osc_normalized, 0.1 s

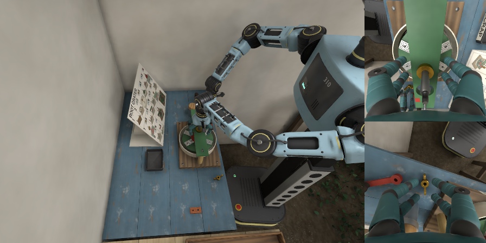R 426 -284 28, 0 0 -100, -43 90 0, 24, tips 18 -20 131, 19 20 131, -19 20 131, -19 -20 131. L 490 -62 125, 0 -1 -100, 99 12 0, 70, tips 19 43 131, 19 -43 131, -19 -43 131, -19 43 131. Base. Camera 568 529 959, 1 -61 -79, -100 -5 2

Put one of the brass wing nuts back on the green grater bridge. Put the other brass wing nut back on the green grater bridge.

[0.000, 0.000, 0.000, 0.000, 0.000, 0.000, 0.57, 0.000, 0.000, 0.000, 0.000, 0.000, 0.000, 0.000, 0.000, 0.000, 0.000, 0.000, 0.000, -0.002, 0.000, 0.131, 0.000, 0.000, 0.000, -0.26, 0.000, 0.000, 0.000, 0.000, 0.000, 0.000, 0.000, 0.000, 0.000, 0.000, 0.000, 0.000, 0.000, 0.000, 0.000]
